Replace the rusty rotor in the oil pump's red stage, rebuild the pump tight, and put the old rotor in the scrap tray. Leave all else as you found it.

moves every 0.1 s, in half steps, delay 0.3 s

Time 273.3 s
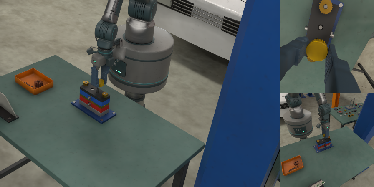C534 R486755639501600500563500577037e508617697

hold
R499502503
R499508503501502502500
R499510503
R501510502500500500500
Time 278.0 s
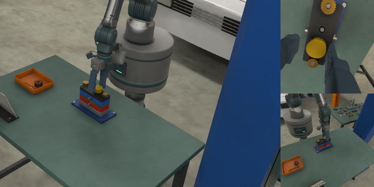C534 R486758639500600499564501577054e507619694

R501440502
R499462503
R499482503
hold
hold
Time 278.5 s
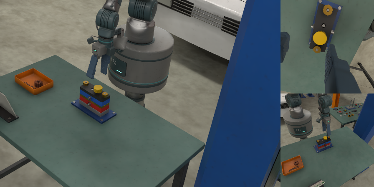C534 R486740639500600500564501577070e511612705

hold
hold
hold
hold
hold
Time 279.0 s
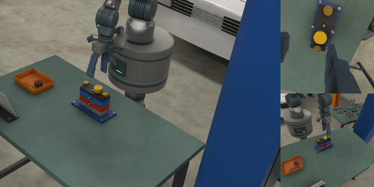C534 R486739639500600500564500577070e512612706

hold
hold
hold
hold
hold
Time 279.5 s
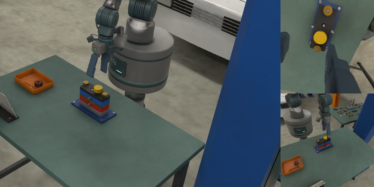C534 R486739639500600500564500577070e512612706

done
